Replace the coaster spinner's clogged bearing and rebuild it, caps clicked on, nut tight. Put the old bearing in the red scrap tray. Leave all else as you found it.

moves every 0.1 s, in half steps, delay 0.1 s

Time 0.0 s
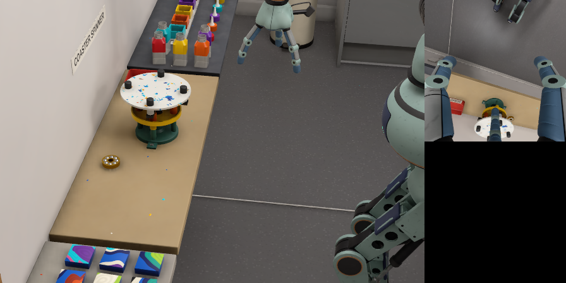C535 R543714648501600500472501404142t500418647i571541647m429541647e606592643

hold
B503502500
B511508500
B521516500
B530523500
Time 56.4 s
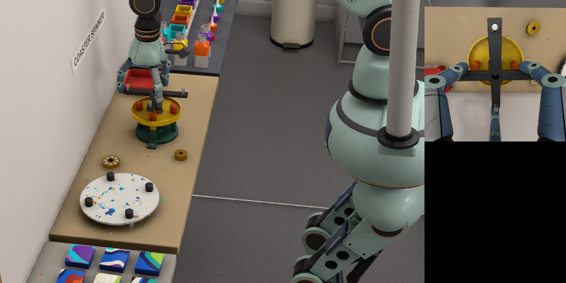C535 R466731632500600500440500420109t500439647i552525647m440534647e534615629

R500426500
R503450489500498500500m520486501
R504484469500494500500
R505510446500490500500
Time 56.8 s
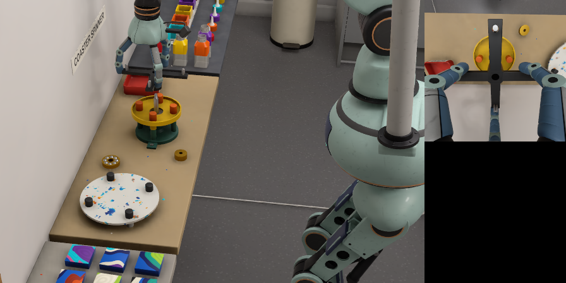C535 R466718631500600500441500419109t500440647i550526647m438534646e540609628

R508526425500488500500i487500500
R510536413500486500500
R511540408500484500500t500508501i484494500m522489502
R510544413500484500500
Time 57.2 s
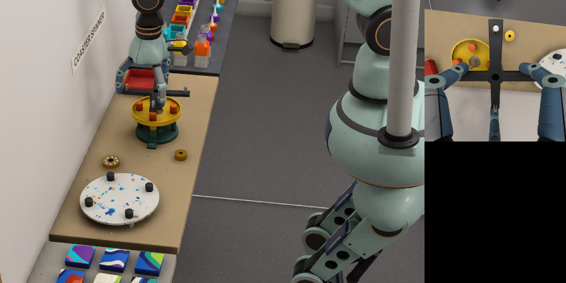C535 R468724614500600501449500414109t500440647i550526647m438534646e539609622

R508552417499486499500
R508562422499486499500i484497499
R507570431499488501500
R505574446499490501500t500506500i484498499
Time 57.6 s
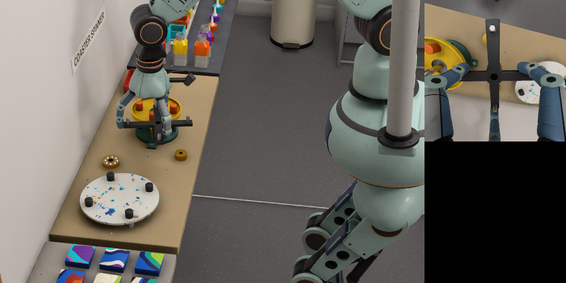C535 R470736597500600501459501409107t500441648i549523647m438534646e535615614

R503572468
R502562485500498500500i484499499
R502546496
R500526500
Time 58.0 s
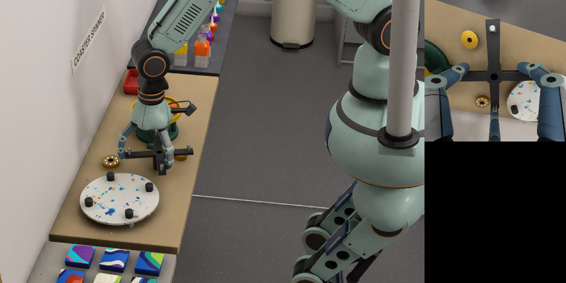C535 R471751590500600501462501407107t500441648i549523647m438534646e529623608

R500510500
Ri484500499
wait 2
Rt500504500i488497500m521491502
Rt500498501i497502502m514495503
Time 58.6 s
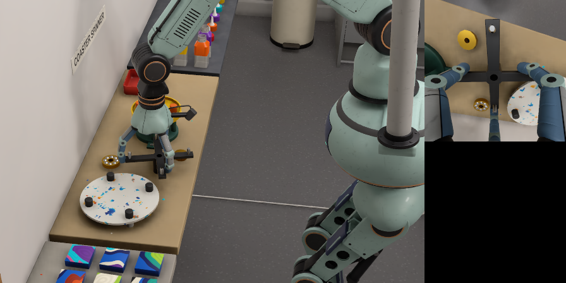C535 R471753590500600500462500407106t500441648i548523647m437533646e527625608

Rt500489501i508508503m502502503
Rt500482500i520515500m495506501
Rt500481498i516513499
Rt500489498i513510497m492505498
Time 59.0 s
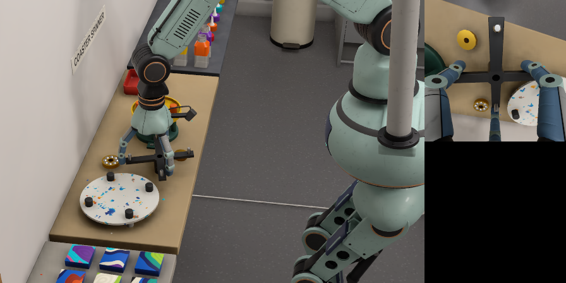C535 R471753590500600500462500407123t500430649i558530649m437536648e527625608

Rt500495499i506506498m495503499
hold
hold
R500476500
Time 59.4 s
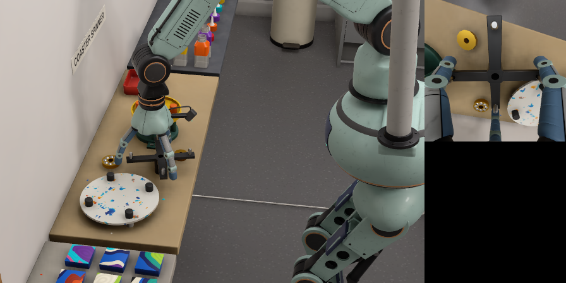C535 R471753590500600500462500407142t500418647i571541647m429541647e527625608

R500454500
R500452500
R501462499
R500478500
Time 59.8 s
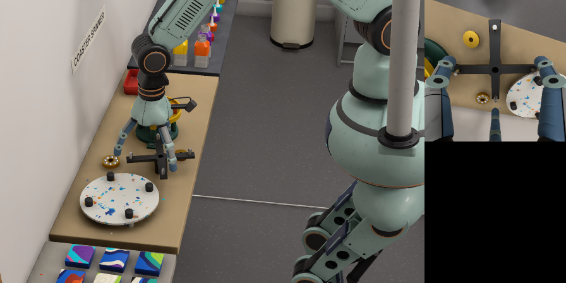C535 R471746590500600500462500407142t500418647i571541646m429541647e530621608

hold
R500500500
hold
R500500500t500506500i495497500m505497500
R502494509500508500500t500512500i489494500m510494500
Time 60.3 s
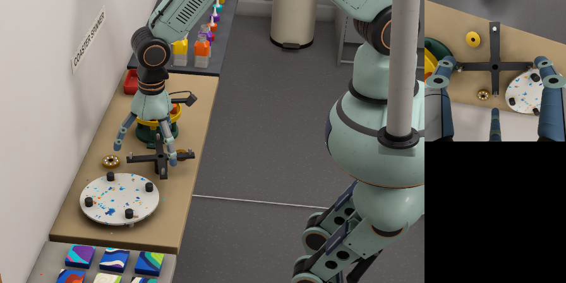C535 R471743590500600501462500407142t500418647i571541646m429541647e531620609

R505488517500516500500t500511500i490494500m510494500
R507482526500522500500t500509500i490495500m509494500
R507480531500528500500t500506500i490494500m509494500
R508478533500530500500t500505500i490494500m509495500
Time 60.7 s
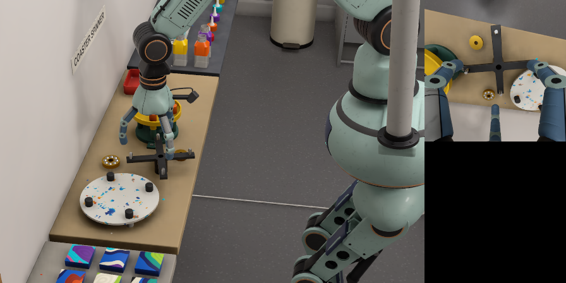C535 R472741593500600501453500412121t500431647i559534647m441534647e533617611

R510478532500530500500t500505500i490494500m509495500
R508480533500530500500t500507500i490494500m510495500
R508480533499532499500t500508500i490494500m510495500
R507480531499532499500t500508500i490494498m510494500
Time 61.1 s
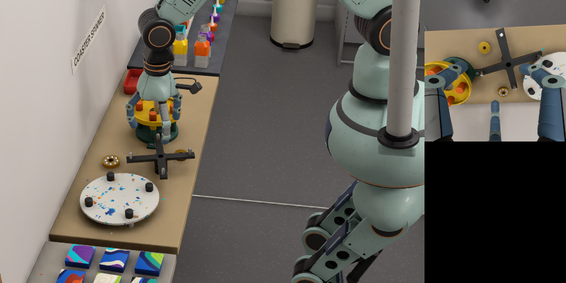C535 R474736601499600501434500425098t500438647i547527647m452528647e536613615

R508480533500530500500t500508499i490494493m510494495
R511482533500530500500t500509499i490494489m510494491
R508482533500530500500t500509500i489494489m511493487
R508486533501530499500t500512494i490494492m510494490
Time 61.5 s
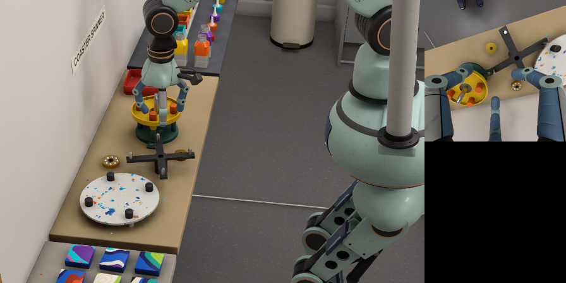C535 R475732608499600500418499442070t500449646i533519640m465520642e539610618

R508486533501530499500t500512491i491495496m510495494
R508486533500530500500t500512488i496498498m507496498
R510488532500530500500t500512492i496498500
R508490533500532500500t500509495i498499500
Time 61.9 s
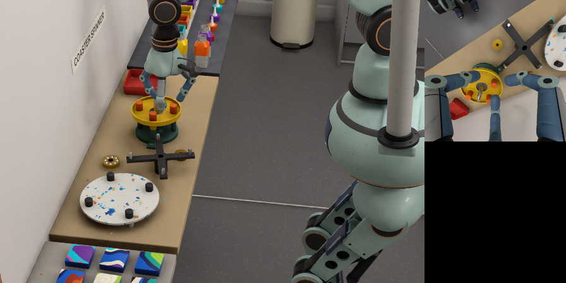C535 R477729615500600500407500462042t500465637i522513633m477513633e542607622

R507492531500530500500t500507498
R508496533500530500500t500495501i498499499m502499499
R508500533500530500500t500503500i499500500m501500500
R508504533500532500500
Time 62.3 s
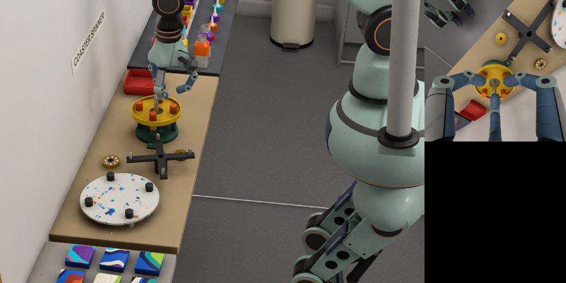C535 R479727622500600500401500485034t500473633i520512632m479512632e544605625

R508512533500530500500
R507524529500526500500
R506538522500520500500
R502554511500512500500
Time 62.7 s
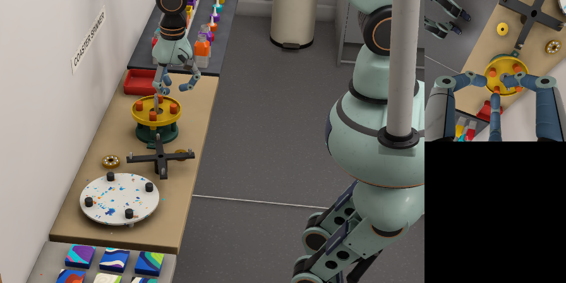C535 R481730629499600500400499507031t500476633i520512633m480512632e544606628

R500566506
R500558503
R500540500
R500518500
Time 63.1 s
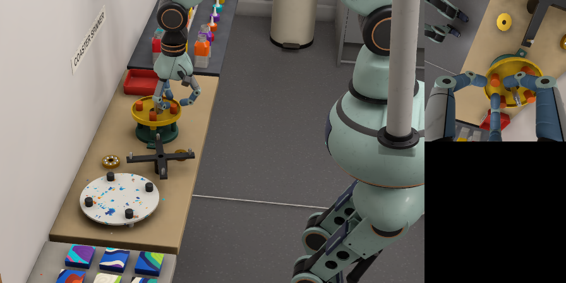C535 R481742630500600500401500512031t500476633i520512633m480512632e537612629

R500506500
R500500500
hold
hold
Rt500504500i496497500m504497500
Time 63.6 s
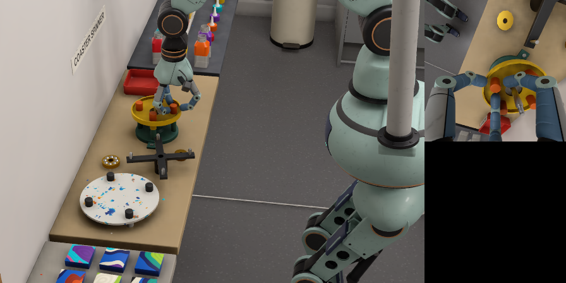C535 R481744630499600500401499512031t500476633i520512633m480512632e536613629

hold
Rt500504500i496497500m504497500
Rt500504500i496497500m504498500
Rt500504500i496497500m504498500
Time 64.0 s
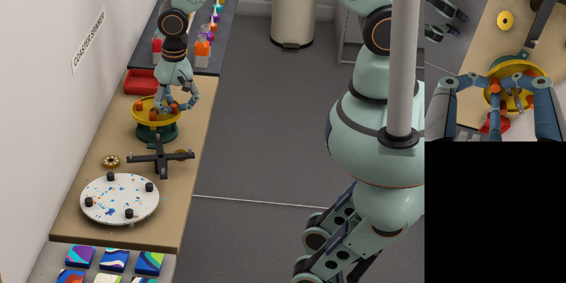C535 R481744630499600500401499512021t500481633i516509633m484509632e536613629

Rt500504500i496498500m504498500
Rt500504500i500500499m504498500
Rt500503497i495497496m504497497
Rt500510492i485491488m514492489
Rt500514489i479488483m519489483
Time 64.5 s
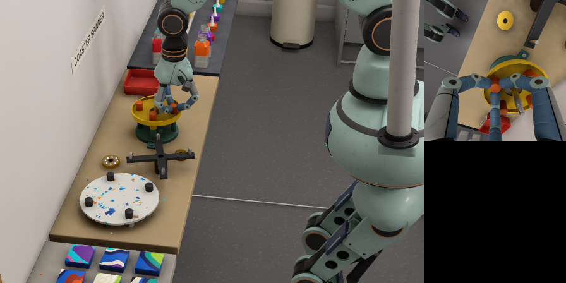C535 R481744630499600500401499512014t500485633i514508632m488507632e536613629

hold
R500500500
hold
R500502500
R500496500
R500484500t500514490i479488483m519489483
R500470500t500516487i477487479m521488479
R503456500t500518485i475486476m524487476
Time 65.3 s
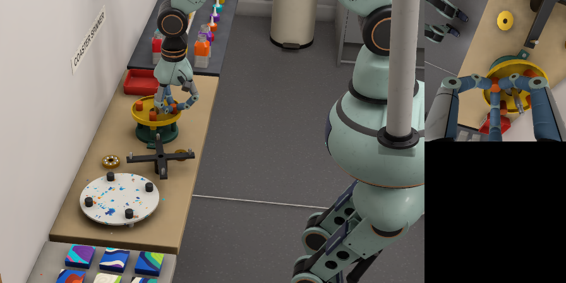C535 R481744630500600500401500512013t500485632i513507632m488507632e536613629

R503456500t500515488i479488481m520489481
R501456501t500513490i481489484m519490484
R504468510501494499500
R513488523501486499500
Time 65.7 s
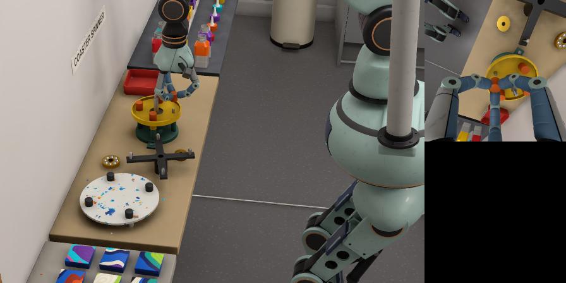C535 R482734630499600500401499512013t500485632i513507632m488507632e542607629

R522510536500478500500
R529526547500470500500
R532536552500466500500
R532542552501466499500t500514489i480488482m520490482
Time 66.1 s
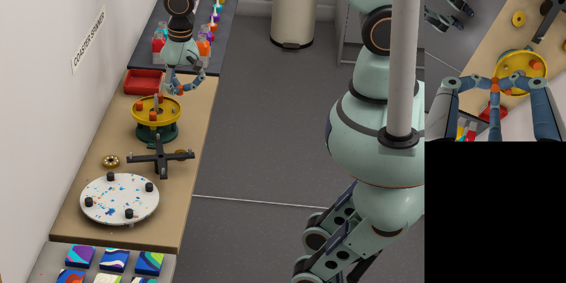C535 R486735638500600500400500496013t500485632i513507632m488507632e543606632

R530550554501466499500t500516487i478487479m522489479
R532562552500468500500t500518485i475486476m524487476
R528570545500472500500t500519485i475485475m525487475
R518572532503480500500
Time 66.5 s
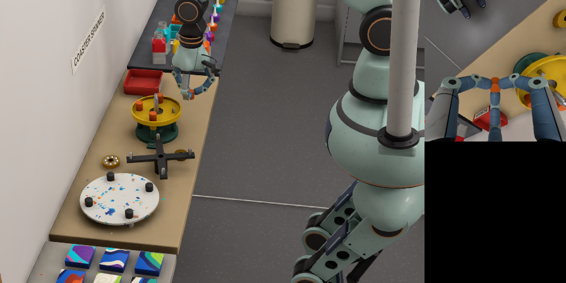C535 R493746649500600500404500471013t500485632i513507632m488507632e540610639

R510566520503488500500
R504548507
R501528501t500517486i476486477m523488477
Rt500514489i480488482m520490482
